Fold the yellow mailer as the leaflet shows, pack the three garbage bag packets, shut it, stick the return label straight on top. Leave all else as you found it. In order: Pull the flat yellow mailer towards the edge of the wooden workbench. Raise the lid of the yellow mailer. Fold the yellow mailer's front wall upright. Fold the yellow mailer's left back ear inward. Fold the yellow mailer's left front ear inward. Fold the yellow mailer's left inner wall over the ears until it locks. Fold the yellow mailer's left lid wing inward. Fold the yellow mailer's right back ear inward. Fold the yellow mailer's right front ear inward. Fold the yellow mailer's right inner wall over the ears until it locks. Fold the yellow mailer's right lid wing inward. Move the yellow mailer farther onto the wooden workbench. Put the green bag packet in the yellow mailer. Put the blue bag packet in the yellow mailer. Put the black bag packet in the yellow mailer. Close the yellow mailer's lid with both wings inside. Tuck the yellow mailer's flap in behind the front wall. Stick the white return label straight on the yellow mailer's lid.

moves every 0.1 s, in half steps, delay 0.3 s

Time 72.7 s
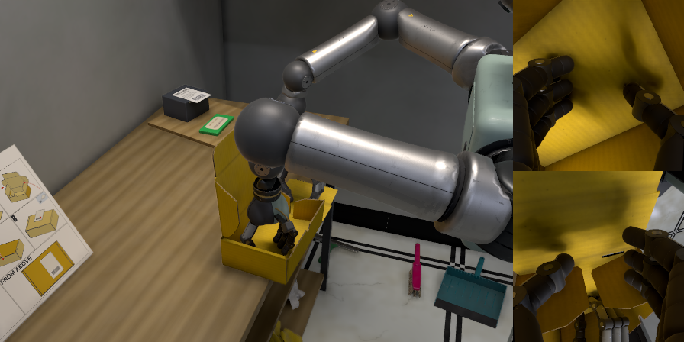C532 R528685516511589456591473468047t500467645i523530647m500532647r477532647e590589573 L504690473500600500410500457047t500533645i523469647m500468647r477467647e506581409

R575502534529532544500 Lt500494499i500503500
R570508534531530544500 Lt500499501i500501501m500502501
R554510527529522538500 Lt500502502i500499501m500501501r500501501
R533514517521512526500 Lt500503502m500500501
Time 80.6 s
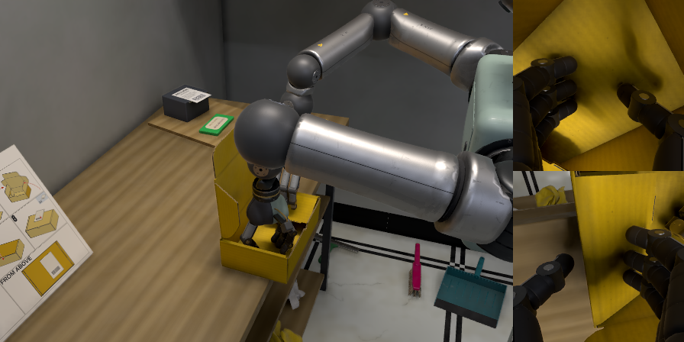C532 R519679507495599487463487408046t500467645i523533647m500531646r477531646e577587565 L504690473501600501410501457037t500527644i523472646m500472646r477472646e505581409

R504546509
R505534507502500499500
Ri500499500
Rr500499501
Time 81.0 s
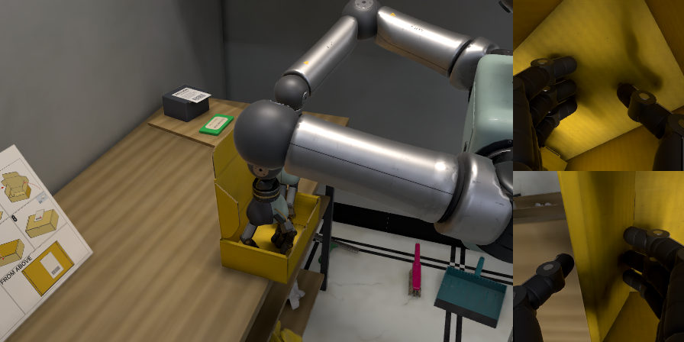C532 R519686509503600506462507408046t500467645i523531646m500531647r477531646e564582551 L504690473501600501410501457037t500527643i523472646m500472646r477472646e505581409

hold
Rt500502500i500500501r500500501
R501500502t500505500i500501500r500501500
R501498502
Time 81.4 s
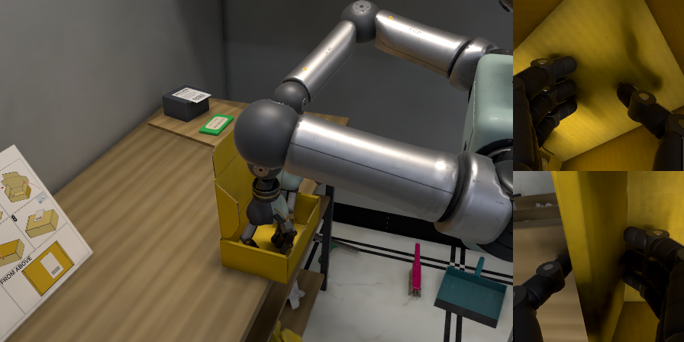C532 R519689509503600506462507408046t500467645i523531646m500531647r477531647e563584551 L504690473501600501410501457037t500527643i523472646m500472646r477472646e505581409

Rt500505500
Rt500505500m500499499
Rt500505500
Rt500505500
Rt500505500m500499500
Rt500505500m500499500
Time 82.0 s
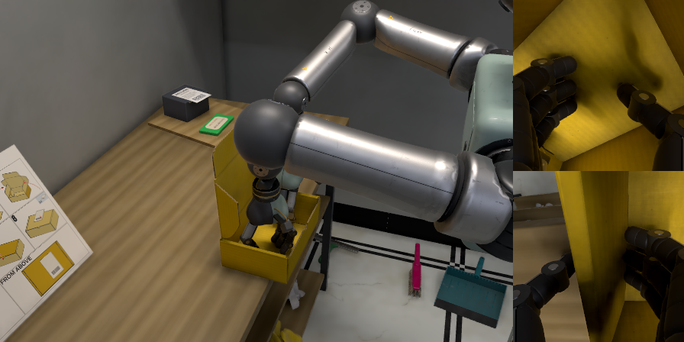C532 R519689509503600506462507408041t500473645i523532647m500531647r477532647e563584551 L504690473501600501410501457037t500527643i523472646m500472646r477472646e505581409

Rt500505500
Rt500505500m500499500
Rt500505500
Rt500505500
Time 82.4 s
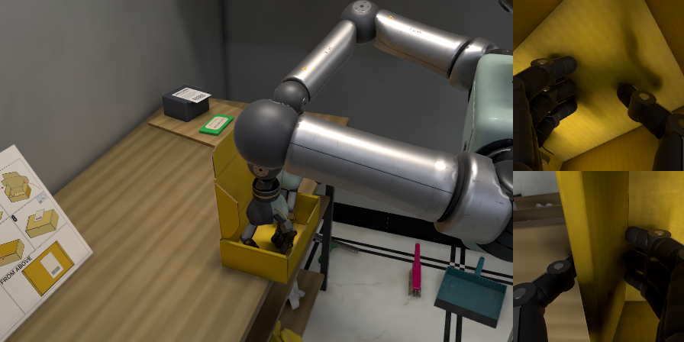C532 R519689509503600506462507408036t500478645i523532647m500532647r477532647e563584551 L504690473501600501410501457037t500527643i523472646m500472646r477472646e505581409

R503500501t500505500
Rt500505500
R501500502t500505500m500499500
R501500502t500501500
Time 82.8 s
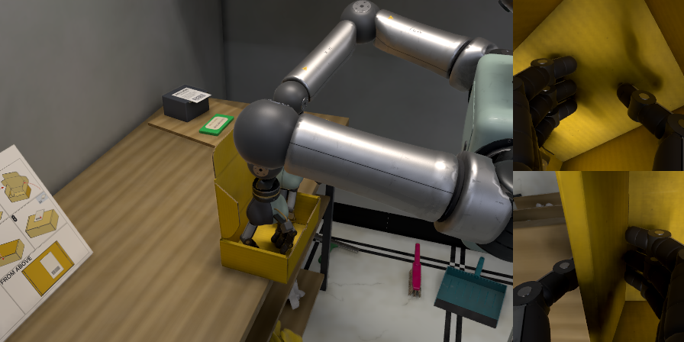C532 R519689509503600506462507408031t500484645i523532647m500532647r477532647e563584551 L504690473501600501410501457037t500527643i523472646m500472646r477472646e505581409

Rt500511495i500493499m500492498r500492498
R501500502t500522488i500486497m500485497r500485497
Rt500529481i500481495m500480495r500480495
R501498502t500527482
